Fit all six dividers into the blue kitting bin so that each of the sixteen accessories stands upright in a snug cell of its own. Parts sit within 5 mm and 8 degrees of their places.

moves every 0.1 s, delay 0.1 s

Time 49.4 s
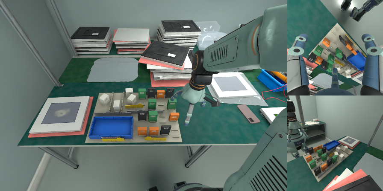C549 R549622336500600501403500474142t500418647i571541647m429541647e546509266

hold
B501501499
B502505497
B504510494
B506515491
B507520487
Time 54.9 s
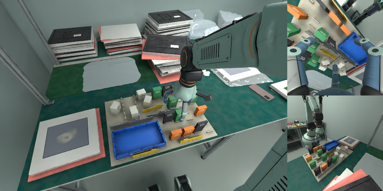C549 R537618335500600501415501448109t500435647i553531647m447531647e545509263

R450516500500468501500t500508500i490494500m510494500
R451516500500469501500t500508500i490494500m510494500
R449517499500469501500t500508500i490494500m510494500
R450516500500469501500t500508500i489494500m511494500
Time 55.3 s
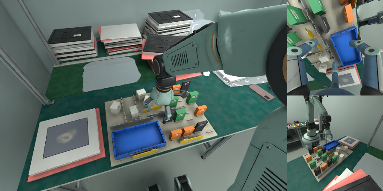C549 R515625335500600501447500415084t500445647i541524647m459524647e540512270

R450516500500468501500t500508500i489494500m511494500
R450516500500469501500t500511500i489494500m511494500
R453516500500471501500t500512500i489494500m511494500
R458516500500474501500t500512500i489494500m511494500
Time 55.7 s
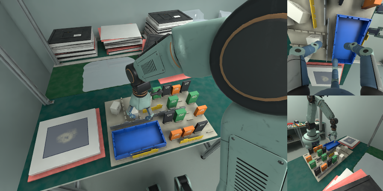C549 R493632335500600500492500400057t500455647i529516647m471516647e531517278

R469520500500480501500t500512500i490494500m510494500
R478525500500486501500t500513500i495497500m505497500
R488522500500492501500t500513500i496498500m504498500
R496515500t500504500i497498499m503498499
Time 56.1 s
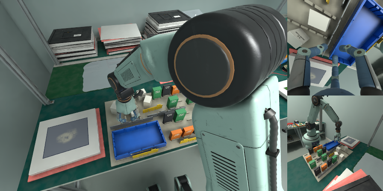C549 R479641336500600500524500403030t500471647i517510647m483510647e522523285

R499508500t500507497i488493494m512493494
Rt500505500i500500499m500500499
Rt500507498i494497497m506497497
Rt500511496i490494494m510494494
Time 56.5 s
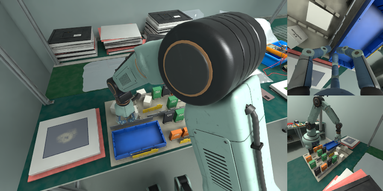C549 R477645336499600500526500404012t500481645i510506644m490506644e520525287

Rt500500501i504502502m496502502
hold
hold
hold
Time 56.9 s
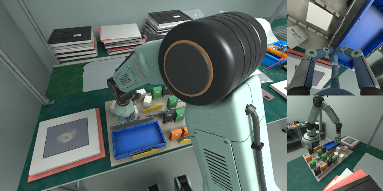C549 R477645336499600500526500403012t500484646i512506645m488506645e520525287

Rt500499500
R500501500
R498504503
R496508507501499499500
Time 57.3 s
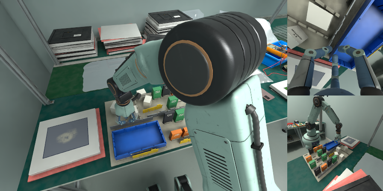C549 R477645336499600500526500403019t500482647i515508646m485509646e520525287

R496513507
R497518504
R499520502
R500521500
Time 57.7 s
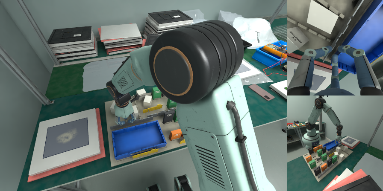C549 R476652338500600501527500404019t500482647i515508646m485509646e517529291

R500518500
R500514500
R500508500
hold
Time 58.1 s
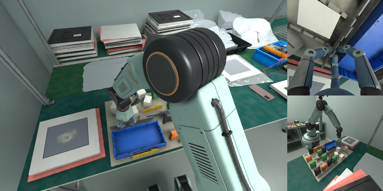C549 R476659338500600501527501404019t500482647i515508646m485509646e514532294

hold
hold
R500500500500500499500t500505500i496498500m504498500
hold
Rt500505500i496498500m504498500
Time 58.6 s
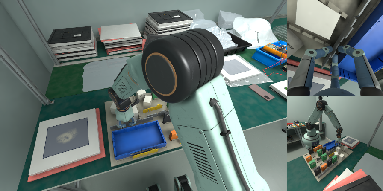C549 R476659338501600501527500404015t500485647i514508647m486508647e514533294

Rt500505500i496498500m504498500
Rt500505500i496498500m504498500
Rt500505500i496498500m504498500
Rt500499500i495497500m500499500
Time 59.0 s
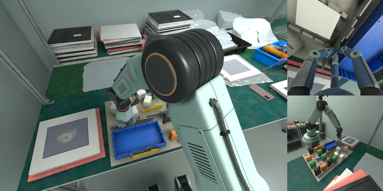C549 R476659338501600501527500404006t500490647i510506647m490506647e514533294

Rt500499499i495496499
Rt500503499i498498499m502498499
Rt500508497i495496496m507496496
Rt500512495i490493493m512493493
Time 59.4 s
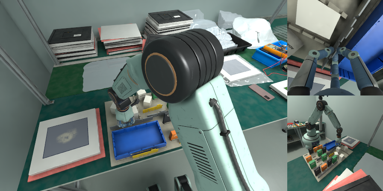C549 R476659338501600501527500404004t500489647i507505647m491505647e514533294

Rt500513493i487491490m514491491
R500497500m512491493
R500490500m511492493
R502480497i489492492
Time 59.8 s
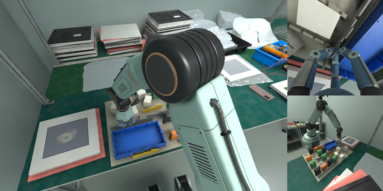C549 R476658338501600501527500404000t500491647i506505646m494505646e514533294

R504469491501500500500
R507464483502500500500
R512468474502500500500
R515479470502500499500
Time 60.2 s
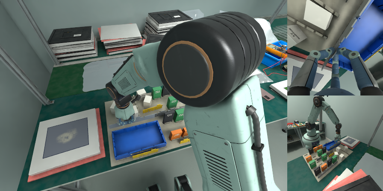C549 R478645333501600503527503404000t500491647i506505646m494505646e519525287

R514492470502500499500
R510504477502500499500
R505512488
R502513496
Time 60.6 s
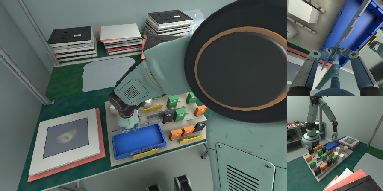C549 R483643322501600507527506404000t500491647i506505646m494505646e526518277

hold
R500502500
R500500500
Rt501513493i489491492
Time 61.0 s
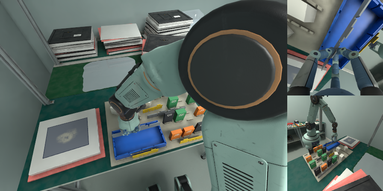C549 R483646321502600506527506404000t500491647i506505646m494505646e524519278

R500502501
R500506501500501501500
R500508501500501502500t501513493i490491493m510491493
hold
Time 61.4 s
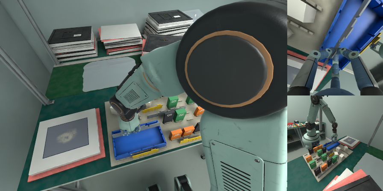C549 R484647322501600506526506404000t500491647i506505646m494505646e524519279

hold
hold
R499506499
R499513499
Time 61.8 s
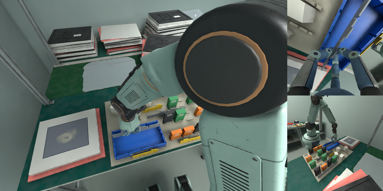C549 R483648322500600506526506404000t500491647i506505646m494505646e524520280

R499518500
R500519500
R500517500
R500513500
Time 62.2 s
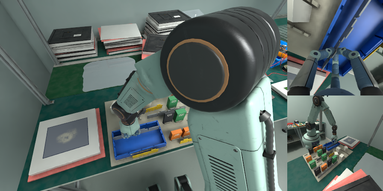C549 R483656321500600506526506404000t500491647i506505646m494505646e520523283

hold
R500502500t501513493
Rt501513493
Rt501513493m509492494
Rt501510495i492493495m507494496
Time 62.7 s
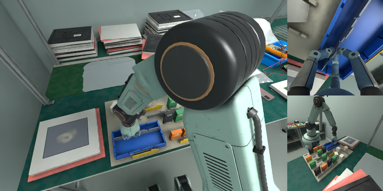C549 R483659322500600506526506404000t500491647i506505646m494505646e519524285

Rt500504498i497498498m502498498
Rt500499500i501500500m499500500
Rt500497500i503501500m497501500
Rt500495500i505502500m496502500
Rt500492499i509504500m492504500
hold
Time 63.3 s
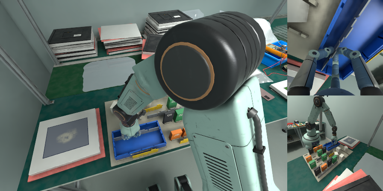C549 R483659322500600506526506404006t500487647i508506646m491506646e519525285

Rt500497500i505502501m495502501
R500499500
R500494500
R500487500
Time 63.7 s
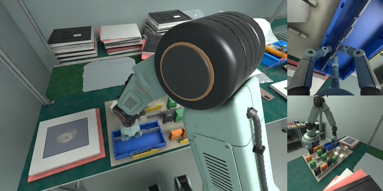C549 R483659322500600506526506404020t500482647i516510647m485510647e519524285

R502477501
R505471504500500499500
R513473510
R521479517499500498500
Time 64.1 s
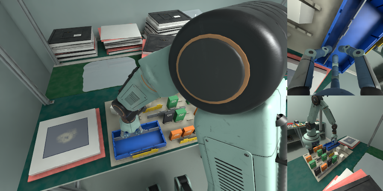C549 R484650322500600506526506404020t500482647i516510647m484510647e523520281

R529487524499500496500
R534492528500500495500
R539493532500500495500
R542492534500500495500
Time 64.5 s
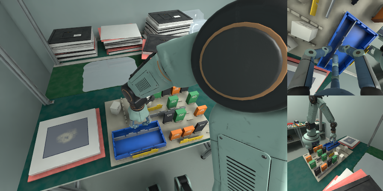C549 R496643332505600506526504404020t500482647i516509647m484510647e529518280

R544492535500500495500
R542494533500500495500
R537499530500500495500
R532506526501500495500
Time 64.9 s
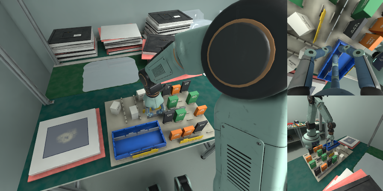C549 R515639346511599505526502404020t500482647i516509647m484510647e533520285

R524518519501500496500
R517527513
R508525507
R503518502500499499500
